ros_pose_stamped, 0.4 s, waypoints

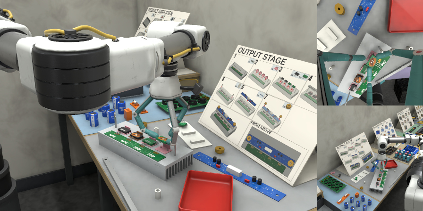R 403 -407 833, 0 0 -100, -99 -16 0, 35, tips 0 -21 166, 23 11 168, -23 11 168. Base. Camera -59 -1003 1246, 55 75 -36, 80 -59 0
pose: {position: {x: 0.4026, y: -0.4065, z: 0.8326}, orientation: {x: -0.761, y: 0.649, z: 0.000, w: 0.000}}
gripper: {position: 0.0351}
thumb: {thumb_x: 0.0000, thumb_y: -0.0209, thumb_z: 0.1658}
index: {index_x: 0.0230, index_y: 0.0113, index_z: 0.1677}
middle: {middle_x: -0.0231, middle_y: 0.0107, middle_z: 0.1677}
base: {forward: 0.0000, left: 0.0000, turn_left: 0.000}

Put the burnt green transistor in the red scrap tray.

pose: {position: {x: 0.3977, y: -0.4480, z: 0.8858}, orientation: {x: -0.655, y: 0.756, z: 0.000, w: 0.000}}
gripper: {position: 0.0206}
thumb: {thumb_x: 0.0000, thumb_y: -0.0210, thumb_z: 0.1663}
index: {index_x: 0.0172, index_y: 0.0100, index_z: 0.1659}
middle: {middle_x: -0.0172, middle_y: 0.0096, middle_z: 0.1657}
base: {forward: 0.0000, left: -0.0001, turn_left: 0.000}
